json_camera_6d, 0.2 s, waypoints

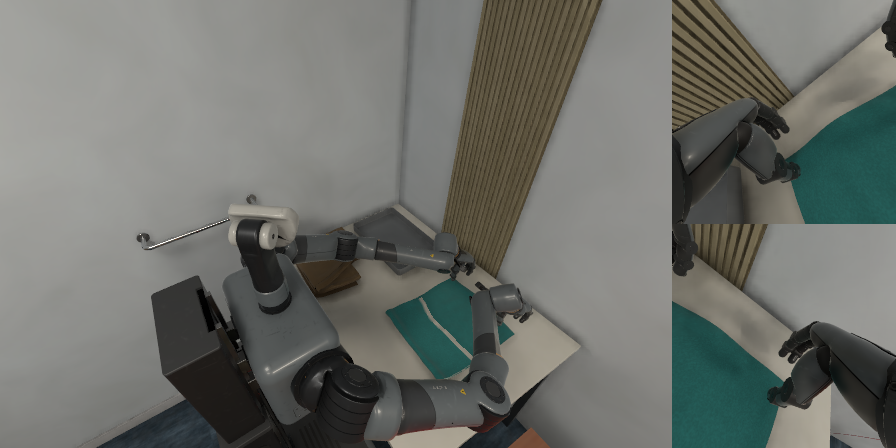R 578 316 1070, 4 78 63, 88 -33 35, 51, tips 17 13 123, 27 80 125, 6 81 124, -16 81 121. L 481 195 1225, 4 78 63, -88 33 -34, 50, tips 16 -13 124, 27 -80 125, 6 -81 125, -16 -81 121. Base. Camera 1034, -8 -76 -64
{"right": {"position": [0.578, 0.316, 1.070], "rotation": [-0.482, -0.533, 0.695, 0.875, -0.330, 0.354], "gripper": 0.051, "thumb": [0.017, 0.013, 0.123], "index": [0.027, 0.080, 0.125], "middle": [0.006, 0.081, 0.124], "ring": [-0.016, 0.081, 0.121]}, "left": {"position": [0.481, 0.195, 1.225], "rotation": [0.471, 0.539, -0.699, -0.881, 0.327, -0.341], "gripper": 0.050, "thumb": [0.016, -0.013, 0.124], "index": [0.027, -0.080, 0.125], "middle": [0.006, -0.081, 0.125], "ring": [-0.016, -0.081, 0.121]}, "base": [0.000, 0.000, 0.000]}

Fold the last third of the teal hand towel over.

{"right": {"position": [0.578, 0.324, 1.077], "rotation": [-0.482, -0.533, 0.695, 0.875, -0.328, 0.356], "gripper": 0.051, "thumb": [0.017, 0.013, 0.123], "index": [0.026, 0.081, 0.125], "middle": [0.006, 0.081, 0.124], "ring": [-0.016, 0.081, 0.121]}, "left": {"position": [0.481, 0.204, 1.231], "rotation": [0.471, 0.539, -0.699, -0.882, 0.320, -0.347], "gripper": 0.051, "thumb": [0.016, -0.013, 0.124], "index": [0.026, -0.080, 0.125], "middle": [0.006, -0.081, 0.124], "ring": [-0.016, -0.081, 0.121]}, "base": [0.000, 0.000, 0.000]}
